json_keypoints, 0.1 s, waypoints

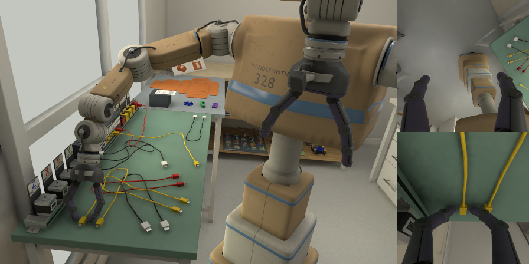R 550 -330 16, 36 25 -90, -56 83 1, 26, tips 0 -22 146, 0 21 146. L 377 161 363, 0 0 -100, 0 -100 0, 126, tips 0 75 146, 0 -74 147. Base. Camera 850 303 583, -71 -57 -42, -64 77 5
{"right": {"points": [506.4, -360.1, 123.9, 562.7, -349.1, 16.0, 536.8, -310.8, 16.2], "thumb": [0.0, -21.9, 145.6], "index": [0.0, 21.0, 146.2]}, "left": {"points": [377.5, 161.0, 482.7, 377.3, 88.1, 362.6, 377.3, 234.2, 362.8], "thumb": [0.0, 74.6, 146.0], "index": [0.0, -74.0, 146.6]}, "base": [0.0, 0.0, 0.000]}

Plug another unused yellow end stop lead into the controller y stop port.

{"right": {"points": [506.3, -360.2, 120.9, 560.6, -346.7, 13.0, 538.8, -314.2, 13.2], "thumb": [0.0, -18.1, 145.7], "index": [0.0, 17.0, 146.2]}, "left": {"points": [377.0, 161.7, 482.6, 376.9, 88.6, 362.6, 376.9, 234.7, 362.6]}}
